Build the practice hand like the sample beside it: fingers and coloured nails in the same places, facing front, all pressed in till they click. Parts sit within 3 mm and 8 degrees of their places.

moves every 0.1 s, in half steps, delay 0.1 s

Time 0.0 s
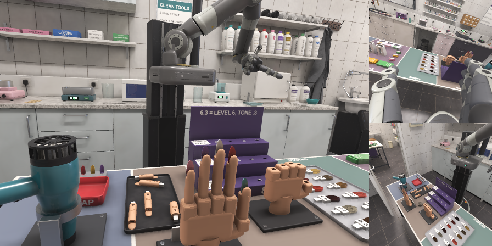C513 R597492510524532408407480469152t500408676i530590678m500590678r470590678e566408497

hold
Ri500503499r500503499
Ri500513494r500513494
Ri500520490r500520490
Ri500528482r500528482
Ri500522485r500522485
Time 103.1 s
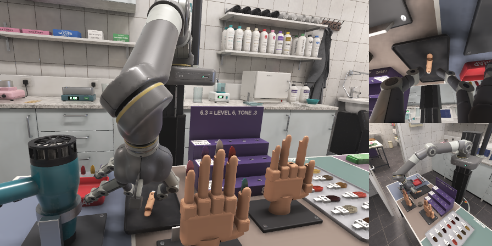C513 R478571357497586550400496501029t500473676i530625657m500525679r470625657e486461407

hold
R502506501499502502500
R502516501499504502500
R501526502500504500500
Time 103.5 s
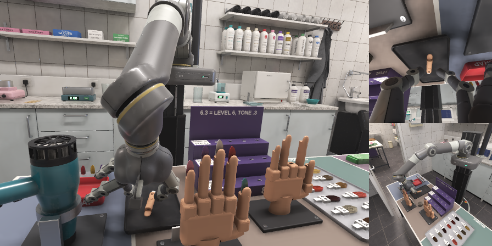C513 R478572357497586550400495502029t500473676i530625657m500525679r470625657e487461407

R501532502
R501530502498502499500
R502522501
R500514500
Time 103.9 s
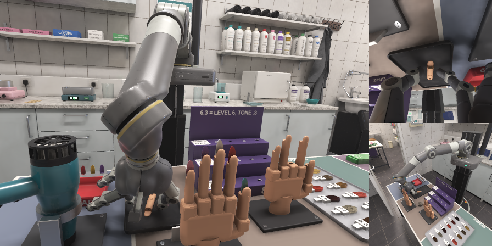C513 R479579357498587550400495504029t500473676i530625657m500525679r470625657e486467407

R500508500
hold
hold
Rt500505500m500493499
hold
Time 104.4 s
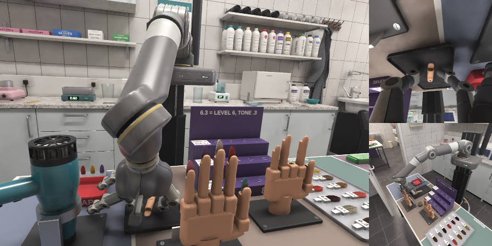C513 R479580357498587550400496504027t500474676i530625657m500524679r470625657e486467407

R498502499t500505500
Rt500505500m500495500
Rt500505500m500495500
Rt500505500
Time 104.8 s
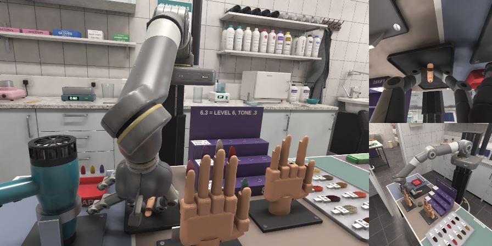C513 R479580357498587550400496504015t500479676i530625657m500517678r470625657e486468407

Rt500505500m500495500
Rt500502499i500499501m500496498r500499501
Rt500505498i500495504m500492497r500495504
Rt500507496i500493506m500488494r500493506
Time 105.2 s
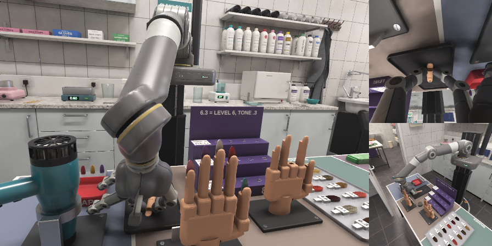C513 R479580357498587550400496504012t500480676i530624658m500516678r470623658e486468407

Ri500493506r500493506
R499498502t500508497i500492506m500488495r500492506
R500484500t500505499i500492506m500492498r500492506
R500466500t500503500i500492506m500495499r500492506
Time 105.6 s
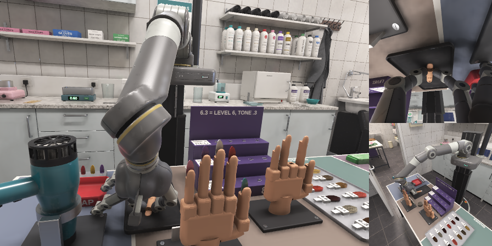C513 R479579357498587550400496504011t500481675i530614665m500515678r470614665e486466407

R500460500i500492505r500492505
R500466500r500495503
R500478500i500498501r500499501
R500490500i500499500r500499500
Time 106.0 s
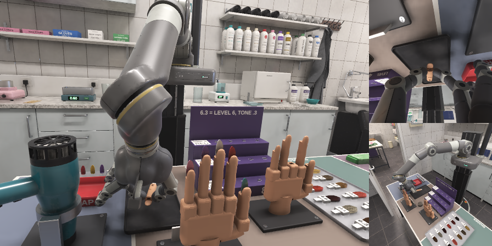C513 R479571357498587549400495504012t500480676i530607670m500515678r470607670e486459407

hold
Rr500501499
Ri500501500r500501499
R500496500
R501490502496500501500e493472502
